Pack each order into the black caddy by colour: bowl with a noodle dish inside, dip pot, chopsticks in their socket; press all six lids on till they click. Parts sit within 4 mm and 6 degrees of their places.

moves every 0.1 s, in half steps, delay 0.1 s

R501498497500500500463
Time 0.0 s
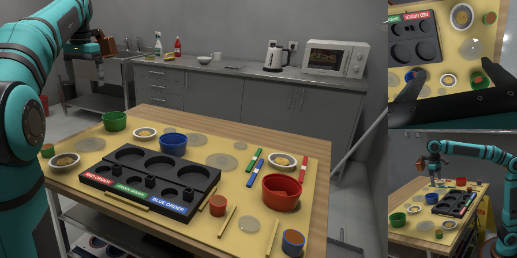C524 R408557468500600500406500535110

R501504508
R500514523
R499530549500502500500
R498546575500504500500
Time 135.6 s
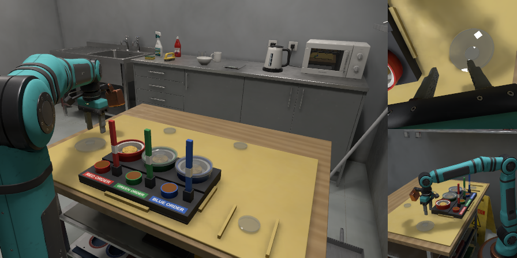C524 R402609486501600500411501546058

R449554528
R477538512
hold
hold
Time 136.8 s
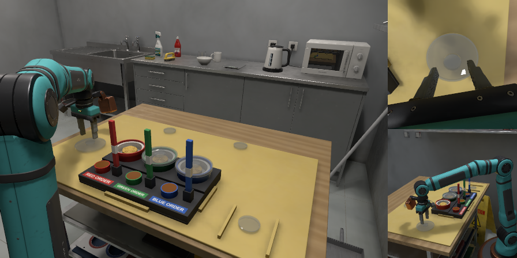C524 R394618491500600500411500546058

R501516497
R501534497
R501546497
R501542497
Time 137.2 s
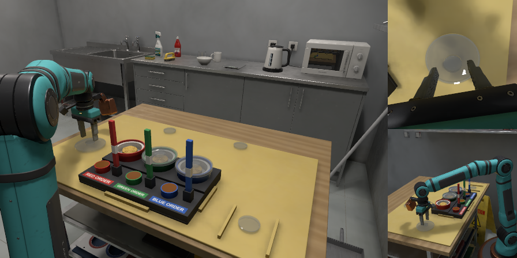C524 R394621491500600500411500546058

R501526497
hold
hold
hold
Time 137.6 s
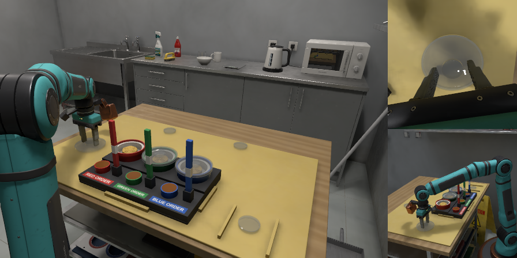C524 R394626492500600500411500546058

R503496496500500500479
hold
hold
R501498497
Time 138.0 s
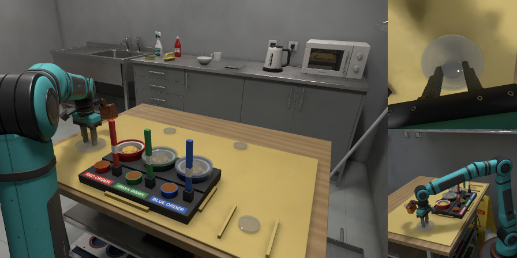C524 R394626491500600500411500546038

hold
hold
R501476497
R503454496
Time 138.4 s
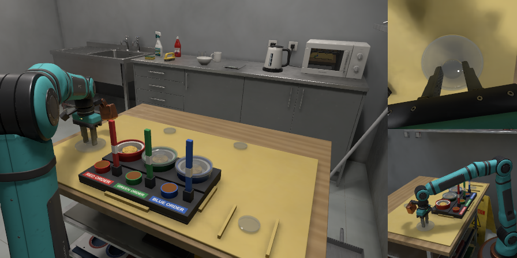C524 R394626491500600500411500546038

R512420492
R525400483
R548398466
R571408450
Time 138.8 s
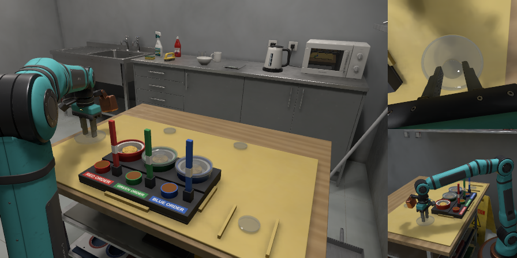C524 R396614490500600500411500546038

R591432436
R603452429
R609470424
R611482423
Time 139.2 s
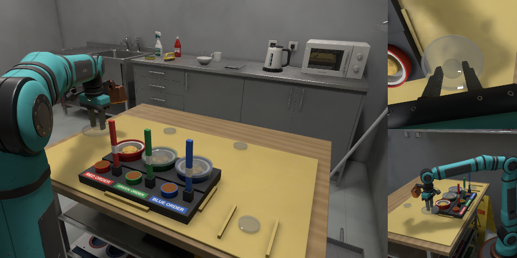C524 R410603480500600500411500546038

R613486422
R611490423
R609496424
R603504429
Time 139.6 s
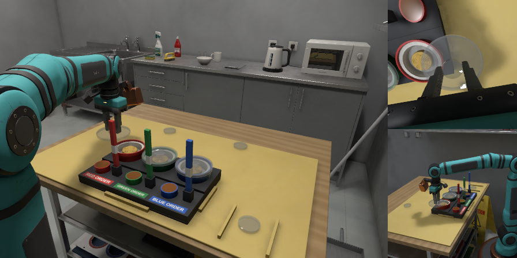C524 R426601470499600500411499546038

R583516442
R559524458
R531522477
hold
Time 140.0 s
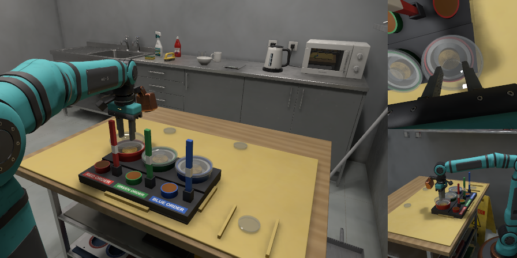C524 R441604459499600500411499546038

R504502495
hold
hold
R500508500
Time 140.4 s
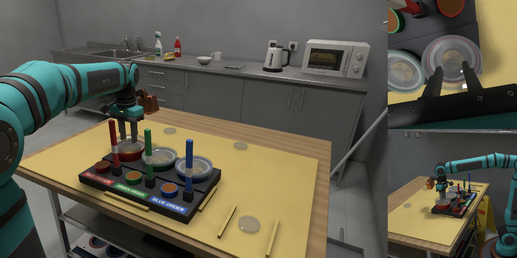C524 R442605458500600500411500546038

R500520500
R500530500
R499532498
R499532498
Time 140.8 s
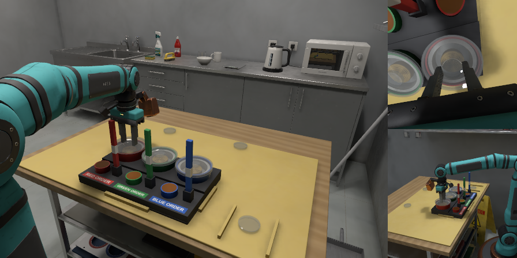C524 R442608459500600500411500546038

R499530498
R499530498
R499526498
R501516497
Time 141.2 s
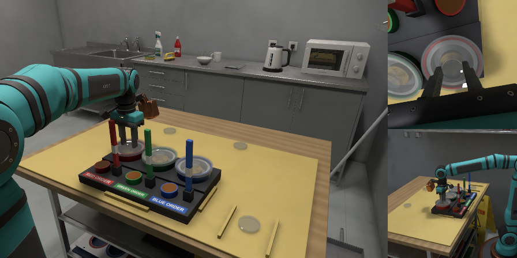C524 R442610459500600501411500546039

R501506497
R501496497
R501486497
hold
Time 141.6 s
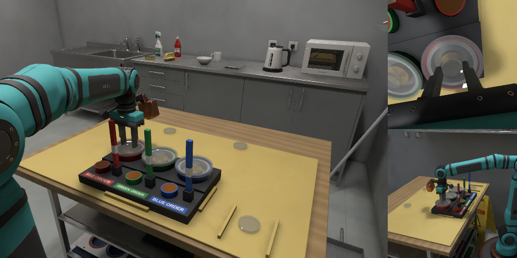C524 R442610459500600500411500546039

R499486498
hold
hold
hold
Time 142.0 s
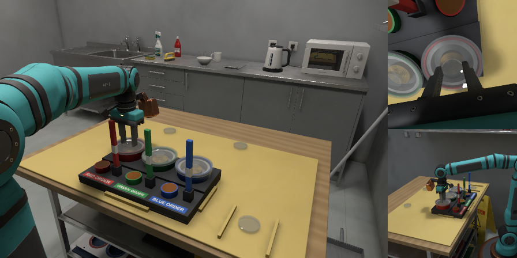C524 R442608459500600500411500546039

R501496497
R501500497
R501504497
R499508498
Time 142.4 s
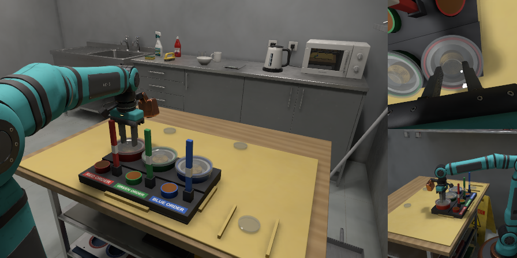C524 R442609459500600500411500546039

hold
R499502498500500500513
hold
hold
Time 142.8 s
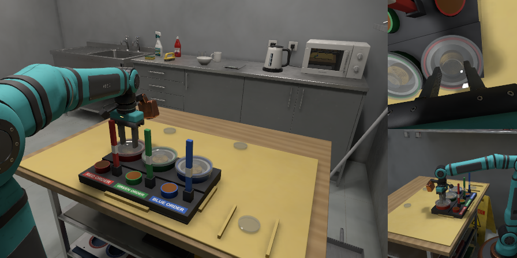C524 R442610459500600500411500546052

hold
hold
hold
hold
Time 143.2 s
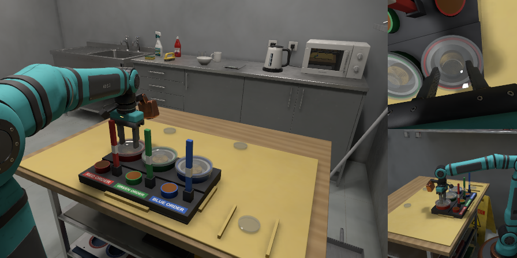C524 R442610459500600500411500546052

hold
hold
hold
R499480498500498500500
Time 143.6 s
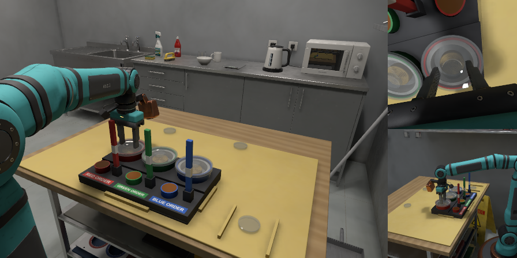C524 R442610459500600500411500546052

R501462502500492500500
R507452519500480500500
R517458538500466500500
R532476573500456500500
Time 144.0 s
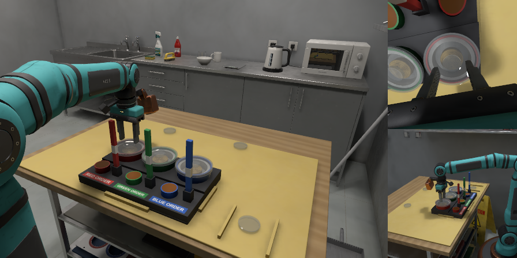C524 R443604460500600500408500540052

R542494599500452500522
R550508620500454500500
R555516626502456500500
R556520630502454500500
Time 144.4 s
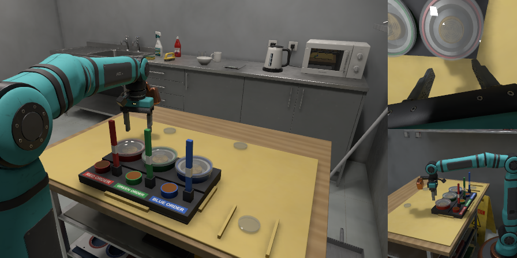C524 R449603476500600499401500515074

R556522628502452500500
R555524629500450500500
R556524629500450500500
R557524630500452500500
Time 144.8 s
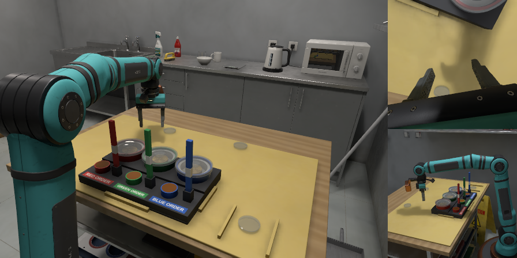C524 R459607498500600500401500488074

R556526629502456500500
R553530625502456500500
R551536616502456501500
R539542591503454499500
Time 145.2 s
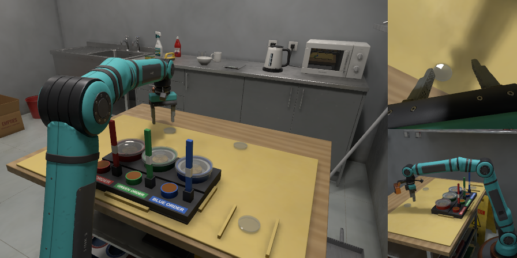C524 R468612519500600500407500462074

R529542563501456498500
R515530533501468498500
hold
hold
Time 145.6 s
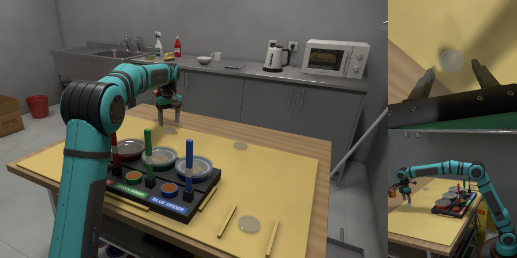C524 R472618529500600500418500443074

hold
hold
R500512497
R500524497
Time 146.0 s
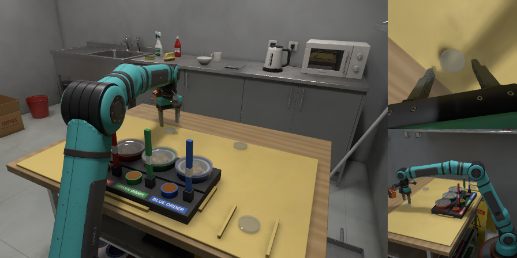C524 R472619530500600500419500441074

R500538497
R501540498
R501536498
R501526498
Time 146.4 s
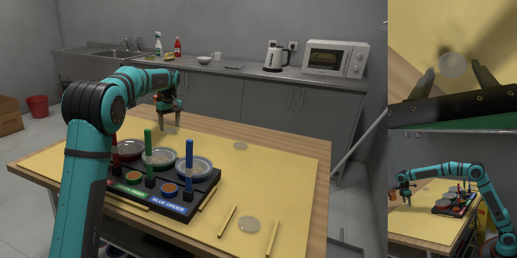C524 R472625530500600500419500441074

R500516497
hold
hold
hold
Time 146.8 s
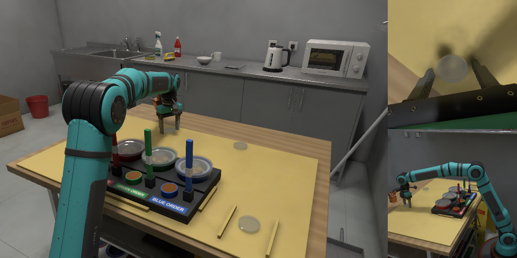C524 R472628530500600500419500441074

R501496498502500501482
hold
hold
R500498497500500500500
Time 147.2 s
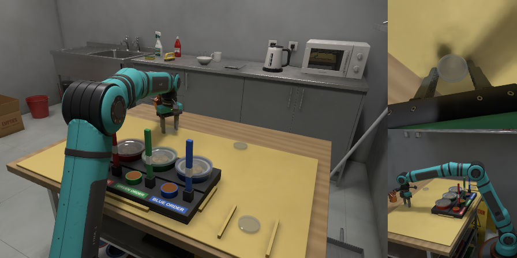C524 R472628530500600500419500441057

hold
hold
R500478497
R497458490
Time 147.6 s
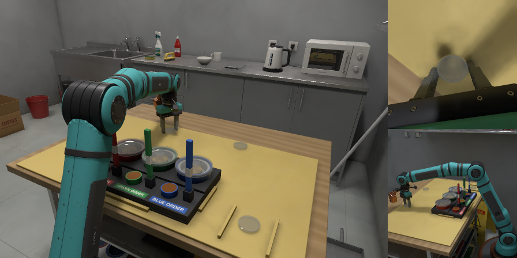C524 R472628530500600500419500441057

R486438468
R470430439
R455432411
R447438393
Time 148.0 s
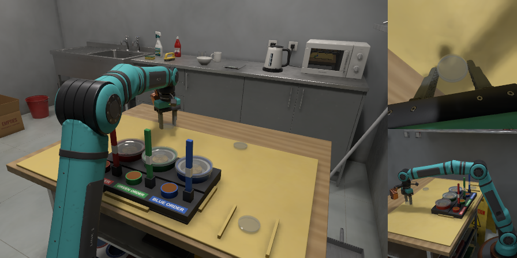C524 R470619524500600500419500441057

R442448382
R440452378
R438454377
R437454378
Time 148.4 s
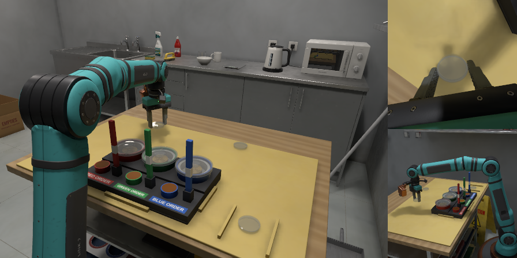C524 R460611506500600501419501441057

R438456377
R438456377
R438456377
R440456378
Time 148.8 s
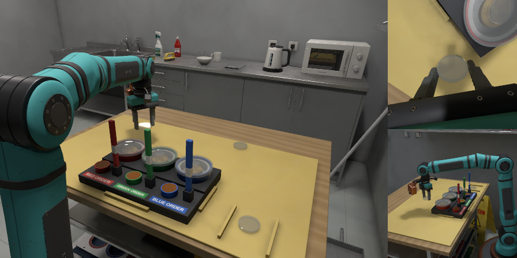C524 R450604486500600501419501441057

R440456378
R438456377
R438456377
R438456377
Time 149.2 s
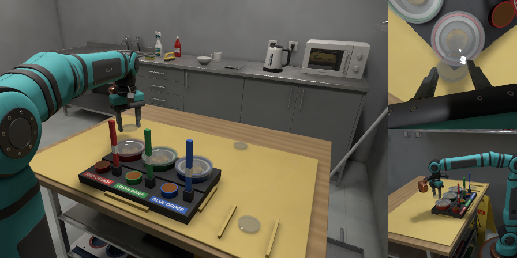C524 R441598469500600501419501441057

R438458377
R439464380
R445478389
R452496406
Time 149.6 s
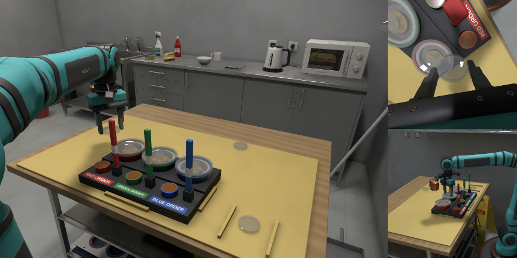C524 R430591446500600501419501441057

R468528435
R483556466
R493588485
R498604496
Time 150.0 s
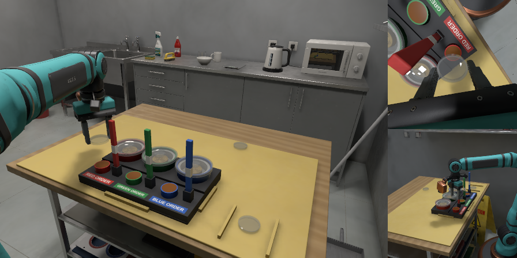C524 R425596436500600500419500441057

R498598496
R500578497
R500546497
hold
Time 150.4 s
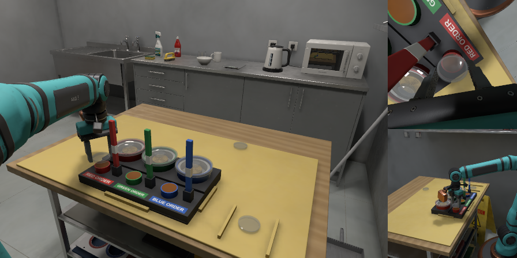C524 R425611436500600500419500441057

hold
hold
hold
R498508499
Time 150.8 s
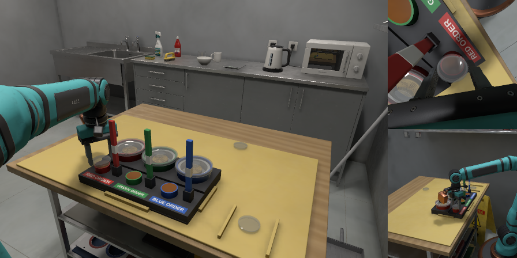C524 R425613436500600500419500441057

R498516499
R500524497
R501522498
hold
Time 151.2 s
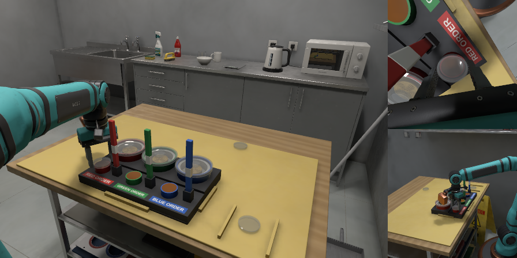C524 R424615436500600500419500441057

R501506498500500500509
hold
R498500499
hold
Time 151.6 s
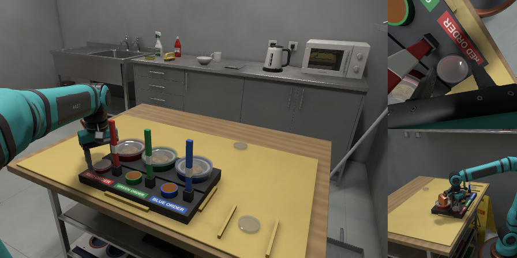C524 R425617436500600500419500441066

R498496499
R500482497
R500470497
R500470497
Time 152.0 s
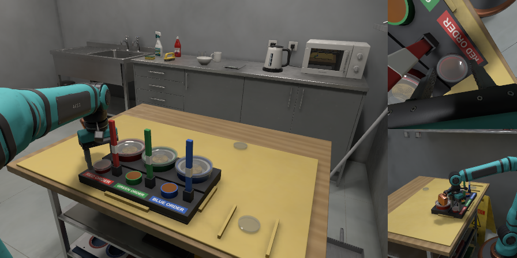C524 R424617436500600500419500441066

hold
hold
hold
R500498500500500500471
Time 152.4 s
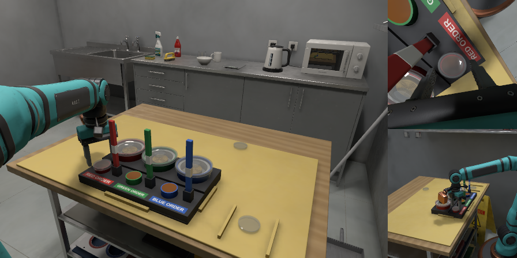C524 R424613436500600500419500441066

hold
hold
hold
R500500497
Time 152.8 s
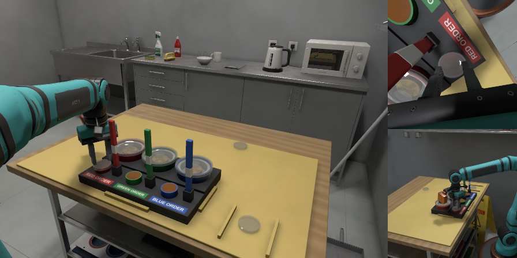C524 R424613436500600500419500441037

R500508497
R500518497
R500528497
R500532497
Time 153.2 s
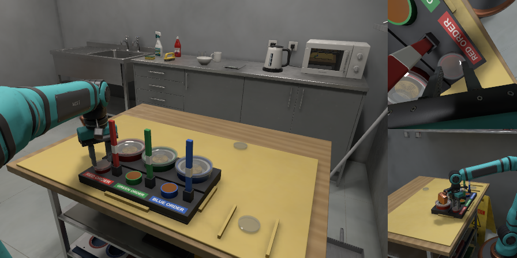C524 R424615436500600500419500441037

R500530497
R500526497
R500514497
R500498497498500499529
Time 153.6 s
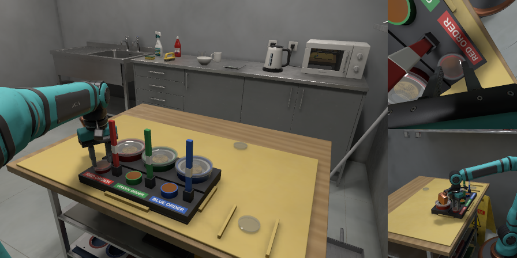C524 R424615436500600501419500441037

R500482497
R500470497
R500468497
hold
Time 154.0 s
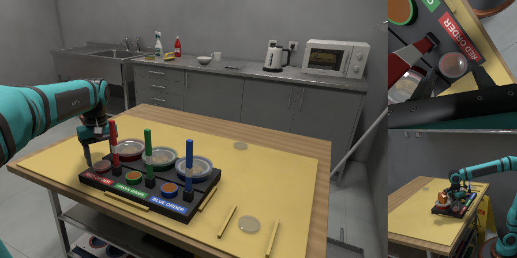C524 R424613436500600500419500441066

hold
hold
hold
R500476497
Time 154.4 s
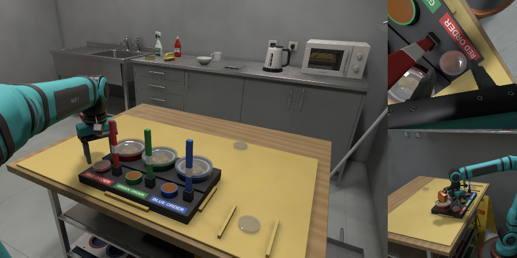C524 R424611436500600500419500441066

R500452497
R501416498
R501396498
R506398502
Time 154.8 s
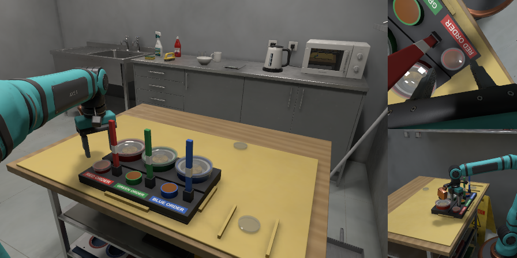C524 R425603436500600500419500441066

R514414505500502500500
R542444518500504500500
R573468532500506500500
R601492547
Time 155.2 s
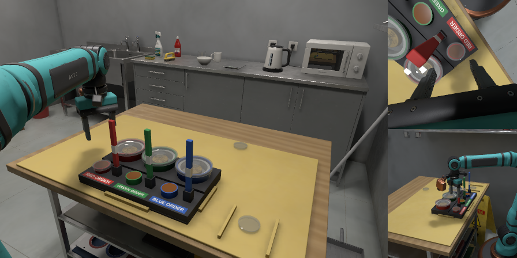C524 R428590438500600500418500442066

R618508555500504500507
R624518556500504500500
R626524556500506500500
R628526557
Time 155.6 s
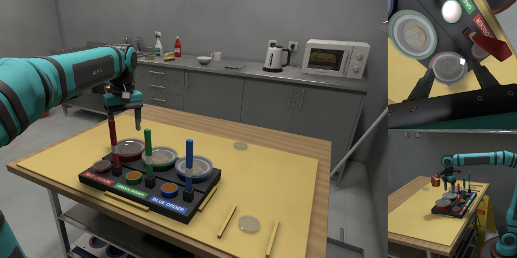C524 R447591447499600500417499445073

R628526557499506497500
R629526559499506497500
R628526560501506498500
R627528557501506498500
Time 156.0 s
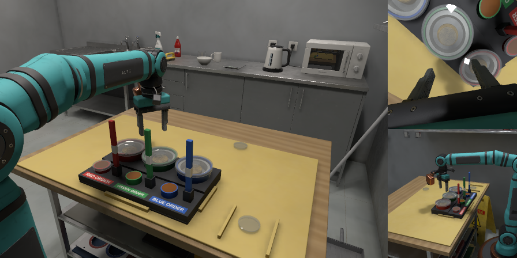C524 R467595456499600500415499448073

R626526558501506498500
R627526557
R628526558501504498500
R627528559501506498500
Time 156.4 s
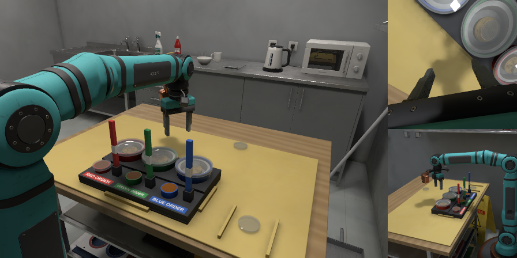C524 R488600466499600500413499450073

R626526558501506498500
R625526558501506498500
R625526559501506498500
R626526558
